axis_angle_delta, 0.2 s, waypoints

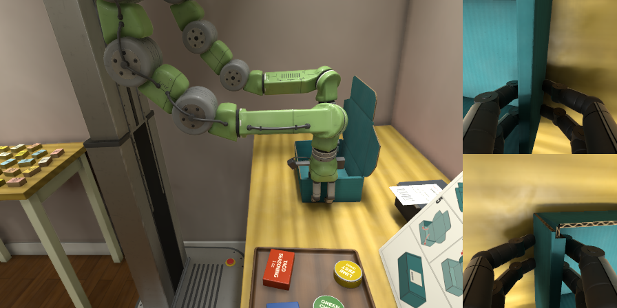R 493 -127 23, -1 20 -98, -2 98 21, 6, tips 18 -12 144, 18 11 144, -18 10 143, -18 -13 144. L 560 126 31, 5 -19 -98, -4 98 -19, 3, tips 18 8 144, 18 -11 144, -18 -13 145, -18 6 143. Base. Camera 375 -831 521, -15 88 -44, 99 12 -10

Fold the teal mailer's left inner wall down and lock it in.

right position: -0.1 0.0 0.0; rotation: 0.30 -0.90 0.31 0.2; gripper: 0.0; thumb: -0.1 0.2 -0.1; index: 0.2 -0.4 -0.2; middle: 0.1 -0.3 -0.1; ring: 0.2 0.6 -0.2
left position: -0.2 0.0 -0.1; rotation: -0.58 -0.28 0.77 0.2; gripper: 0.0; thumb: 0.0 -1.8 -1.0; index: 0.0 2.7 -1.6; middle: 0.0 3.1 -1.9; ring: 0.0 -2.7 -1.6
base: 1.0 -0.2 0.0
